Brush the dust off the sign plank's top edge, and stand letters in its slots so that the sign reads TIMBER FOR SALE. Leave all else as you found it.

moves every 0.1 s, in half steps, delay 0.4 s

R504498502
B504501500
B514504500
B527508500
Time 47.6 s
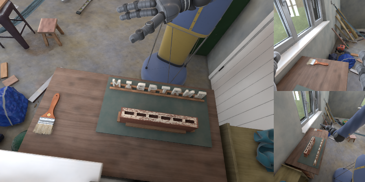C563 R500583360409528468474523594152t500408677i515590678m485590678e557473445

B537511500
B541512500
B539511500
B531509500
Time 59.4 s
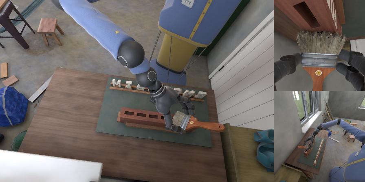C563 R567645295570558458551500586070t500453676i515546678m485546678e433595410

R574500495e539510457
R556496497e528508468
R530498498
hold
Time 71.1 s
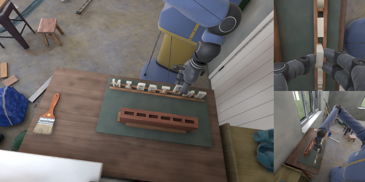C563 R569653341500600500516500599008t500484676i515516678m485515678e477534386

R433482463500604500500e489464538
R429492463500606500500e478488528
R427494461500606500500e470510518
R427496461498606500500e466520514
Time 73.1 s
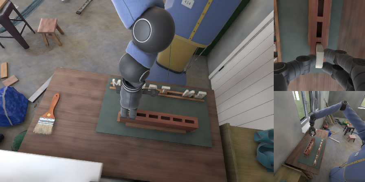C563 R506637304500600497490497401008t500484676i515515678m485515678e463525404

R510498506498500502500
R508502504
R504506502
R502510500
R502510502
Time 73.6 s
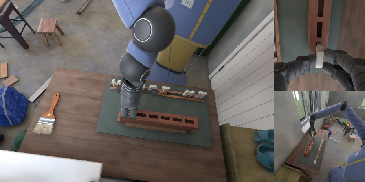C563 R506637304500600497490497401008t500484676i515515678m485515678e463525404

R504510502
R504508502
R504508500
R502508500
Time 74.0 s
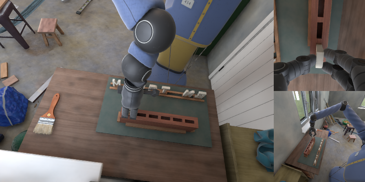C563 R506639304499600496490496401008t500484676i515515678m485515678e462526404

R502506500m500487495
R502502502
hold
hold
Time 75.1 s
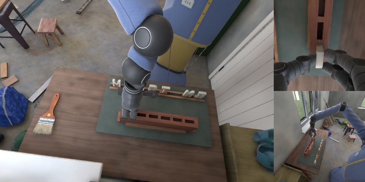C563 R507642304499600496490496401009t500484676i515516678m485515678e462528403

hold
Rt500498500m500502500
R506486500
R510466500i500501500m500501500
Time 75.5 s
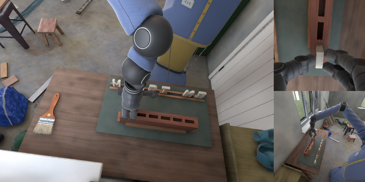C563 R506643304499600496490496401015t500481676i515518678m485518678e462528403

R524446506500500494500t500499500e504480512
R546434523500500484500e484484530
R561456543498500470500e445516545
R569502561497500456500e403566557
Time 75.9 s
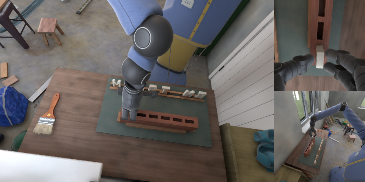C563 R507642304499600496490496401020t500478676i515521678m485521678e462528403

R573542571497500446500e379610564
R577558575497500442500e375636570
R581558577497498440500e385648572
R583554577497498440500e399652575
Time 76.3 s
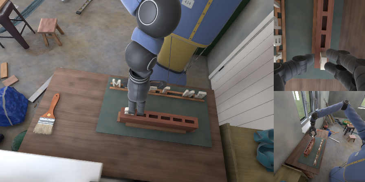C563 R515631309510599495490496401021t500477676i515522678m485522678e458525409

R579554575497500442500
R575554573497500444500e431648571
R569550567497498448500e445626565
R555538553497498458500e465600550
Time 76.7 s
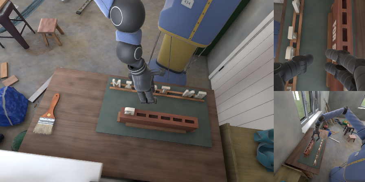C563 R532641324546588493490498401022t500477676i515522678m485522678e434549423

R539528539498500470500
R522512520
R510504508500500494500
hold
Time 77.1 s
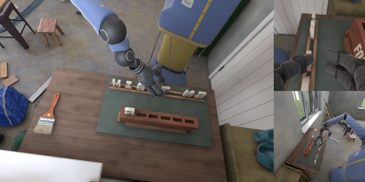C563 R548651338575565492490499401022t500477676i515522678m485522678e420576436

hold
R500518500500498500500
R500540500498496500500
R502550500500496500500
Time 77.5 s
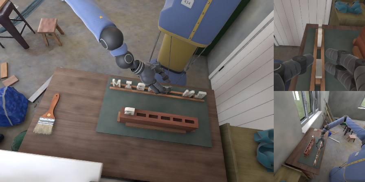C563 R552655343583555491490500401022t500477676i515522678m485522678e417585440

R502546500t500503500i500496500m500496500
R502528500t500504500m500495500e500512496
Ri500496500m500495500e500502500
Rt500504500i500495500m500495500
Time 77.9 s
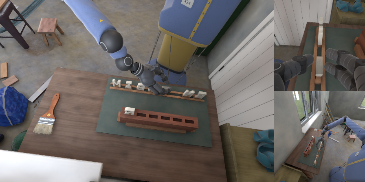C563 R552658343583555492491500400022t500477676i515522678m485522678e418588439

Rt500504500m500495500
Ri500495500m500495500
Rt500502499i500498499m500498499
Rt500508497i500494498m500494497
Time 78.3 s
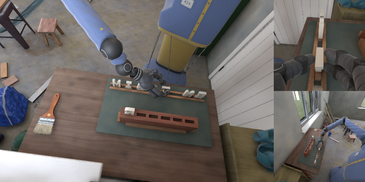C563 R552666343584554493492500400015t500481676i515518678m485518678e418591438

Rt500513494i500491496m500490495
Rt500515494i500489496m500488495
R502494500t500515494
R502478500m500488495
R504456500
R504424492i500489495e502466504
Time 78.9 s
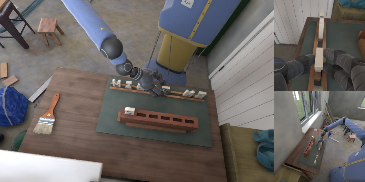C563 R552666343584554493492500400010t500482676i515515678m485515678e418591438

R506400478e502454498
R519398452498500500500e516456472
R533414430498502500500e527466448
R547440411e537480425
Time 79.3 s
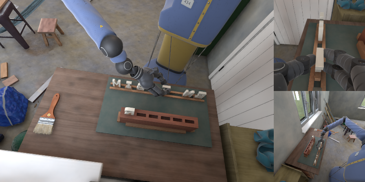C563 R552663343584554493492500400008t500484676i515515678m485515678e418589438

R555464401500504500500e545492413
R559482395e551500407
R559490395498504500500e553500411
R557496399e559502413
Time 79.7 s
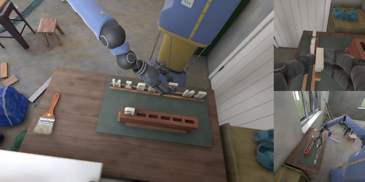C563 R556642334583555493492499400008t500484676i515515677m485515678e421580432

R551502407e553510423
R535514434e539514447
R521524462e520518470
R508516486e504516490
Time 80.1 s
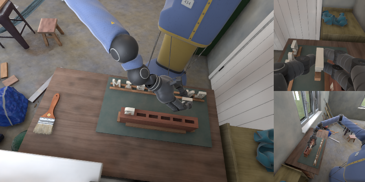C563 R566637315583555492491500400008t500484676i515515677m485515678e433577413

R504506498498502500500e500510498
Re498502502
hold
hold
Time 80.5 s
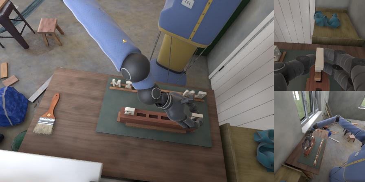C563 R575640297583555491490499401008t500484676i515515677m485515678e442579400

R502498500
R500498500
R498500500500498502500
R500504502
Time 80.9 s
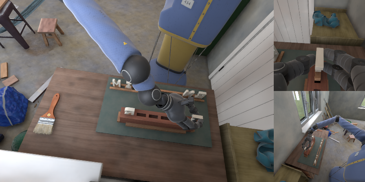C563 R575640297583554490489498401008t500484676i515515677m485515678e442579400

R502508502
R504510502
R502510500
R502510500
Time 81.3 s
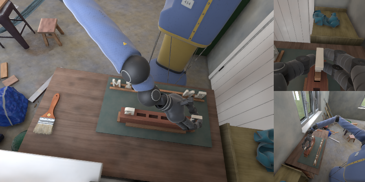C563 R574641297583555491490498401008t500484676i515515677m485515678e443579400

R502510502
R504510502
R504510502
R504506500
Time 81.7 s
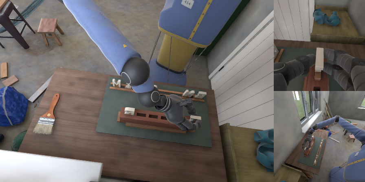C563 R575643297583555491490498401008t500484676i515515677m485515678e443580399

hold
hold
R502500502t500511496i500492497m500491497
Rt500504499i500497499m500497499
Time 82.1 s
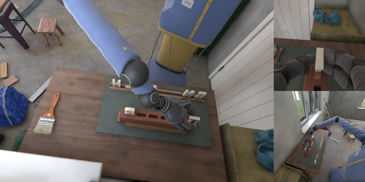C563 R575646297583555491490498401008t500484676i515515677m485515678e443581399

Rt500499500i500501500m500501500
Rt500498500i500502500m500502500
Rt500497500i500503500m500503500
Rt500496500i500504500m500504500
Ri500503500
Rm500503500
R502494500i500502500m500502500
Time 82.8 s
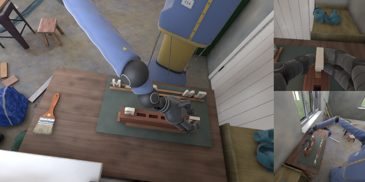C563 R574646297583555491490498401013t500481676i515517678m485517678e443582399

R496478502t500499500
R486456504e490478514
R468426508e484462526
R452412515e475456540
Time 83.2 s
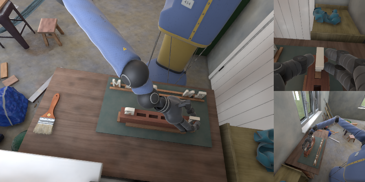C563 R575646297583555491490498401019t500478676i515520678m485520678e443582399

R429442537e461468559
R413488559e447490577
R405520573500498502500
R407534575502498502500
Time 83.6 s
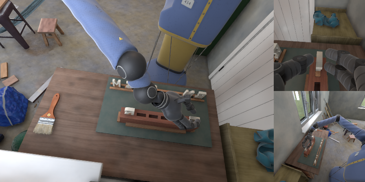C563 R569635298583555490490498401021t500477676i515521678m485521678e441577402

R411538575502498502500e451510585
R411542575e455506587
R409540577502498504500
R407540577
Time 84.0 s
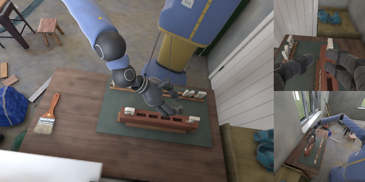C563 R551633310582556490490498401021t500477676i515521678m485521678e430573418

R409540575e465512588
R409540575502498502500e471504586
R413538573502498504500e477500580
R417536569e481504574
